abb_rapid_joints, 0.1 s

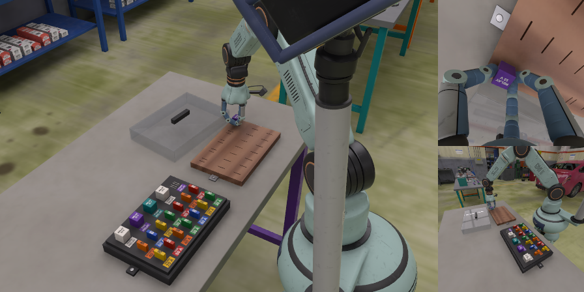R joints 38 36 93 6 46 -132, 414 -330 39, -1 1 -100, 0 100 1, 14, tips 0 -30 145, 5 5 145, -5 5 144. Torso joints 289. Base. Camera -170 766 904, 40 -68 -62, -86 -51 0
MoveAbsJ [37.6,36.3,93.2,5.9,45.7,-131.7], vmax, fine, tool0;
g_MoveTo 13.5;
Set_thumb [0.0,-30.1,144.8];
Set_index [4.6,5.3,144.5];
Set_middle [-4.8,5.4,143.5];
Set_torso [288.7];
Set_base [0.0,0.0,0.0];

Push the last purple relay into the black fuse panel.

MoveAbsJ [37.5,34.6,93.2,5.8,47.4,-131.4], vmax, fine, tool0;
g_MoveTo 38.4;
Set_thumb [0.0,8.9,121.4];
Set_index [-32.7,-18.5,98.1];
Set_middle [31.3,-18.2,100.3];
Set_base [-0.2,0.1,0.0];
